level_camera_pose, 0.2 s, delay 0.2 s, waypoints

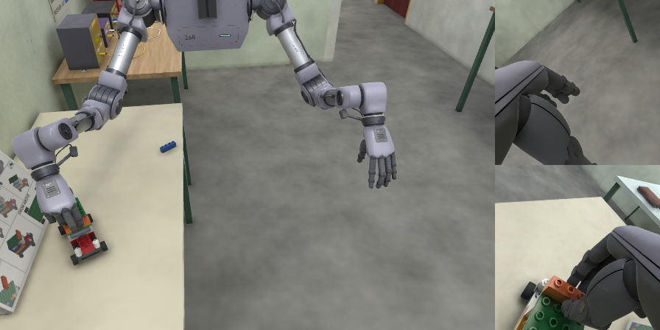R -452 730 676, 5 100 -1, 55 -4 -83, 13, tips 15 32 124, 22 60 126, 5 60 124, -12 43 55, -28 40 51. L 354 712 861, 0 100 0, -14 0 99, 96, tips 15 12 123, 26 -105 124, 5 -106 125, -16 -106 122, -40 -102 103. Base. Camera 846, 0 62 78, 100 0 0
R387683419505600499555496417013t500500500i500500500m500500500r500500500l500500500 L589678465500600500486500599096t500500500i500500500m500500500r500500500l500500500 B500500500

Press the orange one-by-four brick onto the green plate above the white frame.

R387683420504600499555496417028t500493499i501508499m500508500r500497506l500499504 B500500501
